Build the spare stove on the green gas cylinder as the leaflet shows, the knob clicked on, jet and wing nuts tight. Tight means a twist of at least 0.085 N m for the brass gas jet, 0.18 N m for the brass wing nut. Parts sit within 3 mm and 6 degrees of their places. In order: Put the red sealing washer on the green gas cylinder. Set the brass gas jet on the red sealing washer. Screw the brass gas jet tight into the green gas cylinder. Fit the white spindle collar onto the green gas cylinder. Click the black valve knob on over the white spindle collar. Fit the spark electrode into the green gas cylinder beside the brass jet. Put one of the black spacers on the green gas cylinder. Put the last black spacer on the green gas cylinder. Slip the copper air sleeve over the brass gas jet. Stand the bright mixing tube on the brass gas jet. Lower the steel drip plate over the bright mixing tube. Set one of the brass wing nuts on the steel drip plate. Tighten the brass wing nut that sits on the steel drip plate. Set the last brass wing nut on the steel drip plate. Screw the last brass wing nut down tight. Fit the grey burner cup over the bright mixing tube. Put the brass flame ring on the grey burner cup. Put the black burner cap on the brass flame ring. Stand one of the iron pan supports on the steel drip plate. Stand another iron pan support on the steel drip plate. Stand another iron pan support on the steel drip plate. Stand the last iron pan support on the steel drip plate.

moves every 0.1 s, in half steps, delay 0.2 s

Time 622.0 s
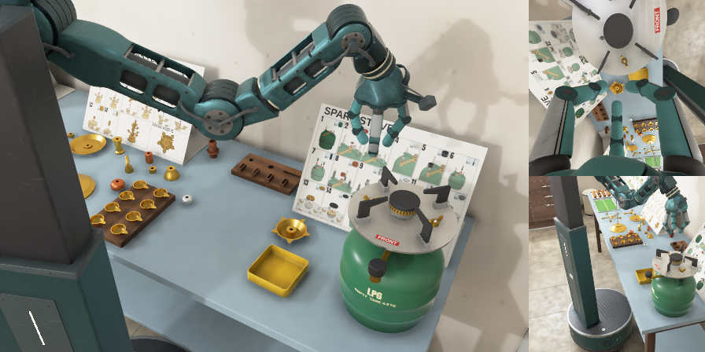C536 R551629456503600501404503474032t500475653i521512653m479512652e480613456

R474470491499500504500
R486484495
hold
R500500500
hold
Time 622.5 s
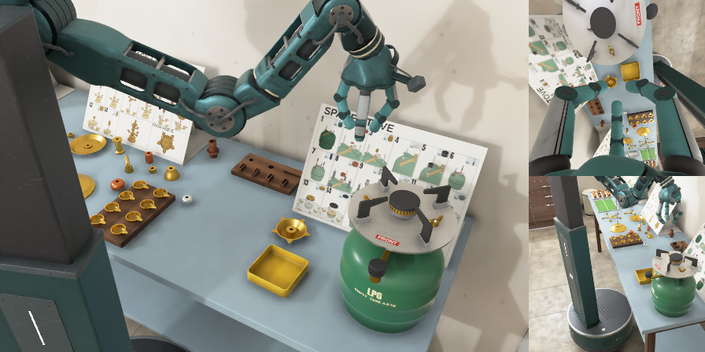C536 R544620454500600500404500474032t500475653i521512653m479512652e481610454

hold
hold
hold
hold
hold
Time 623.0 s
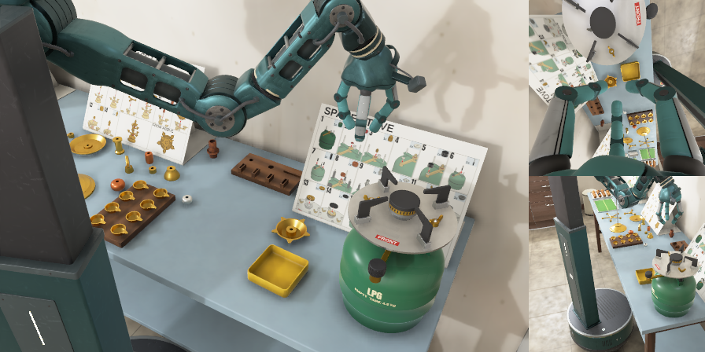C536 R544620454500600500404500474032t500475653i521512653m479512652e481610454

hold
hold
hold
hold
hold
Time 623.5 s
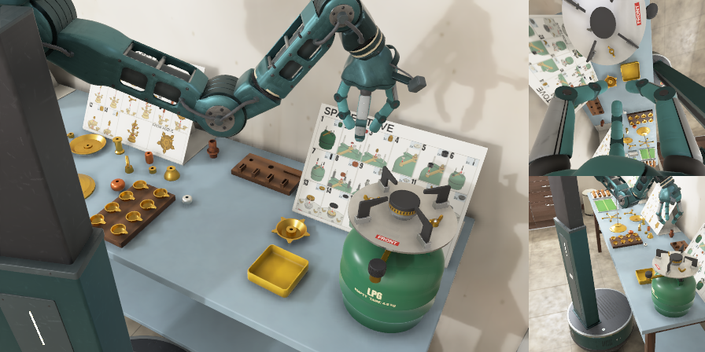C536 R544620454500600500404500474032t500475653i521512653m479512652e481610454

done
